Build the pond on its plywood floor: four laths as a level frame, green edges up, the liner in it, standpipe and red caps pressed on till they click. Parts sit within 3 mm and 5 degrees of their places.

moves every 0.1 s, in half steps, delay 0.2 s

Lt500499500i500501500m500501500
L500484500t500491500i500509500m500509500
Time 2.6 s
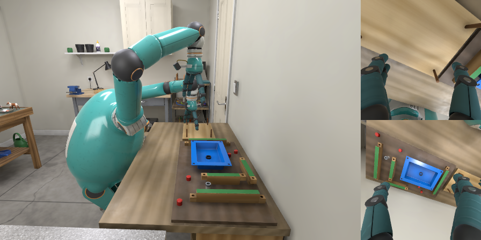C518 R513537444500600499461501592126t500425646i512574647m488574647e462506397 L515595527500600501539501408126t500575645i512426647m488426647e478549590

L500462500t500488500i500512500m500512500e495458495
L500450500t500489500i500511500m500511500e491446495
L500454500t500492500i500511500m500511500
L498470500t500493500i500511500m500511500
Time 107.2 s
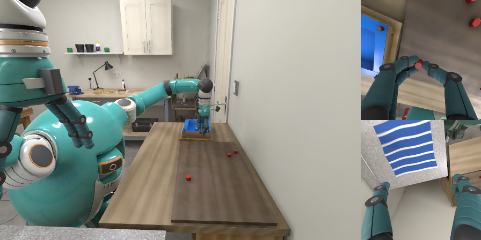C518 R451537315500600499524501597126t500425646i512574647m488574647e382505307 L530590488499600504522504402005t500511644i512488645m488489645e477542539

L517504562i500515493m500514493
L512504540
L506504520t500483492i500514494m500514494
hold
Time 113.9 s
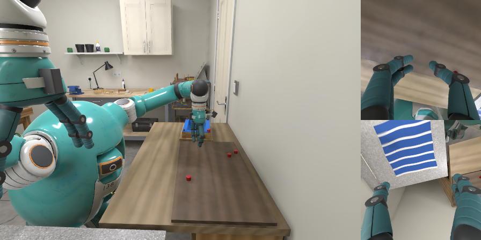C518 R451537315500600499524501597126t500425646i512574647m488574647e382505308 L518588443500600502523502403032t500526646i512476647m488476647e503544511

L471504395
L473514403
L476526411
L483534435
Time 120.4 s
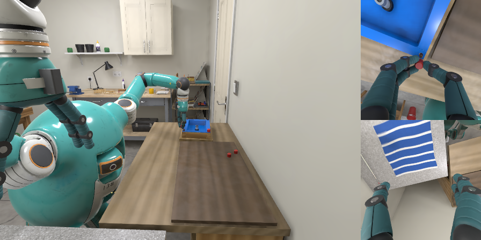C518 R451537315500600499524501597126t500425646i512574647m488574647e382505308 L502592510498600506522507403006t500512644i512488646m488489646e442532549

L507508501
L504510499
L501510499
L500510500
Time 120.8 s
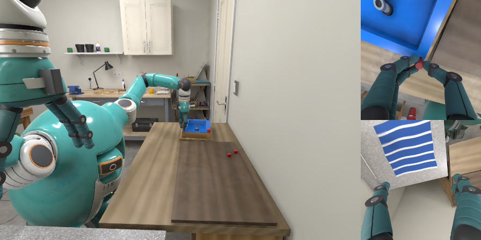C518 R451537315500600499524501597126t500425646i512574647m488574647e382505308 L504593510498600507522507403006t500512644i512488646m488489646e443532549

L500512500
L500510500
hold
Lt500488495i500511495m500510496
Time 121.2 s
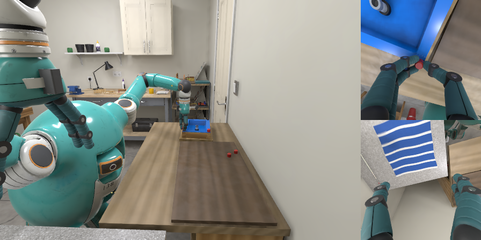C518 R451537315500600499524501597126t500425646i512574647m488574647e382505308 L504596510498600507522507403006t500512644i512488646m488489646e444532549

hold
hold
Lt500494498i500506498m500505498
Lt500499500i500500501m500500501
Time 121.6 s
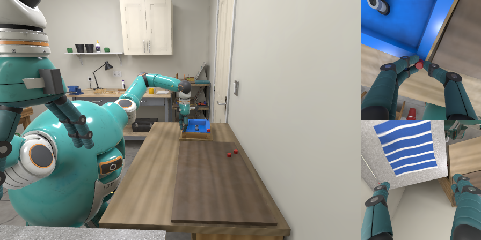C518 R451537315500600499524501597126t500425646i512574647m488574647e382505308 L504596510498600507522507403006t500512645i512489646m488489646e444532549

Lt500501500i500498500m500498500
Lt500502500i500497500m500497500
Lt500503499i500497499m500496499
Lt500506500i500494500m500494500
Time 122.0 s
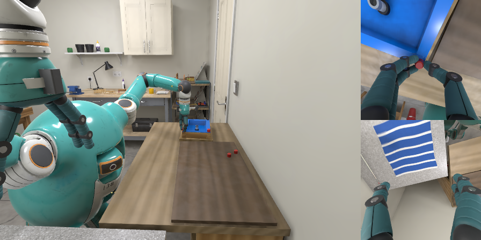C518 R451537315500600499524501597126t500425646i512574647m488574647e382505308 L504596510498600507522507403010t500514645i512486647m488487646e444532549

Lt500506500
hold
Lm500498500
hold
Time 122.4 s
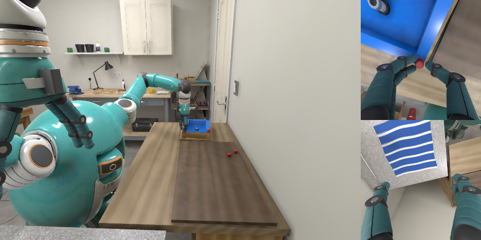C518 R451537315500600499524501597126t500425646i512574647m488574647e382505308 L504596510498600507522507403021t500519645i512481647m488482646e444532549

L500490500
L499474501
L496470510499500499500
L493480527493500499500
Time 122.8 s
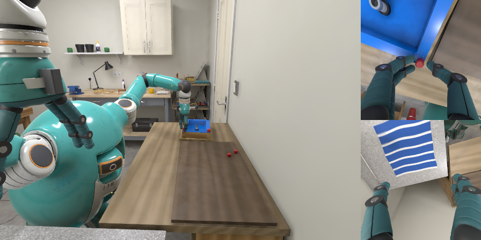C518 R451537315500600499524501597126t500425646i512574647m488574647e382505308 L504593510499600507522507403023t500521645i512480647m488480646e443532549

L493494533492500497500
L494508525493500499500
L496518516
L499522507
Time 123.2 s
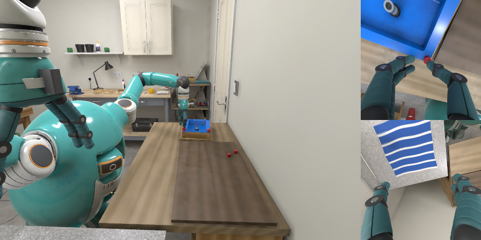C518 R451537315500600499524501597126t500425646i512574647m488574647e382505308 L503591516500600502522502402023t500521645i512480647m488480646e436531549

L500520503500500500500
Lt500501501
L500518506t500502502
Lt500502503
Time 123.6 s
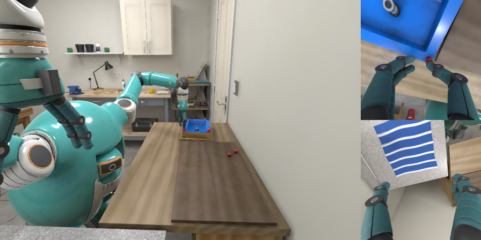C518 R451537315500600500524500597126t500425646i512574647m488574647e382505307 L503592516501600500521499402022t500519644i512480647m488480646e435530549

Lt500503503
L500512506t500508503i500496500m500496500
L500502506t500509503
L507492496503498503500t500509502
L518484479503494500500t500508502
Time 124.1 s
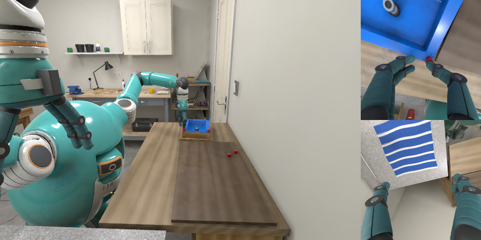C518 R451537315500600499524501597126t500425646i512574647m488574647e383505308 L503592517500600500521500402027t500522645i512478647m488478646e435530549

L535482459503490500500t500501500
L555486439501484501500t500498499
L568494426500482500500t500496498
L572500422500480500500t500497499
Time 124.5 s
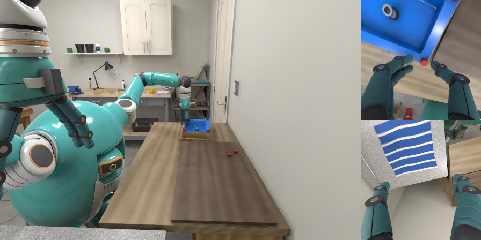C518 R451537315500600499524501597126t500425646i512574647m488574647e382505308 L510589508500600501529501404034t500528647i512476647m488476646e447532548

L572500422500480500500
L570500423500480500500
L570500420499480499500e599524451
L569500422499482499500
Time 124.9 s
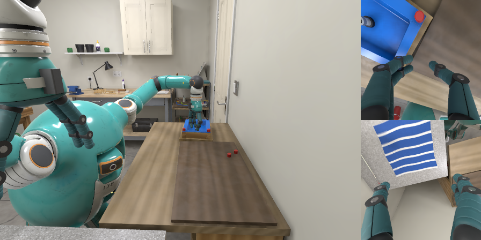C518 R451537315500600499524501597126t500425646i512574647m488574647e382505308 L523588494499600501541501409032t500525646i512476647m488476646e472540542

L569498425500482497500
L570502423500480500500
L570502423500480500500
L570506423501482499500
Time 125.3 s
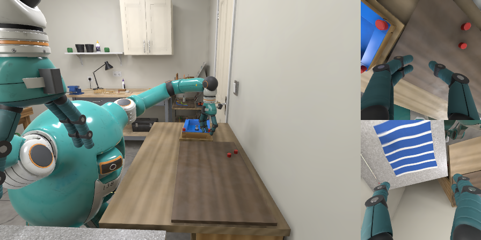C518 R451537315500600499524501597126t500425646i512574647m488574647e382505308 L540588475499600501555501417031t500525646i512476647m488476646e491544528

L566514428500482497500
L559528435499484499500
L544536453499488499500
L520536477
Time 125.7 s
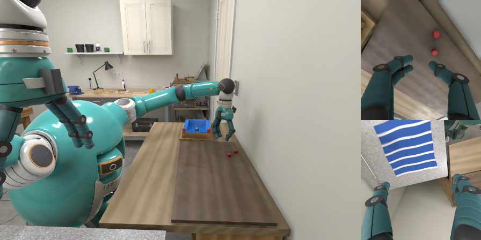C518 R451537315500600499524501597126t500425646i512574647m488574647e382505308 L553591461499600501565501424031t500525646i512476647m488476646e504548511

L504528496
hold
hold
L500500500
